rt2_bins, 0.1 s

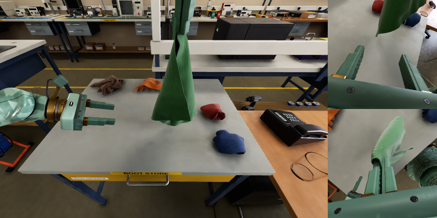R 511 -39 1216, 25 0 -97, -58 -80 -15, 2. L 488 176 975, 29 -86 -42, -95 -31 -2, 60. Base. Head 0 43. Camera 197 0 1269, 73 0 -68, 0 -100 0

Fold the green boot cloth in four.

0 128 128 128 128 130 128 254 128 128 128 128 128 128 116 128 128 128 128 128
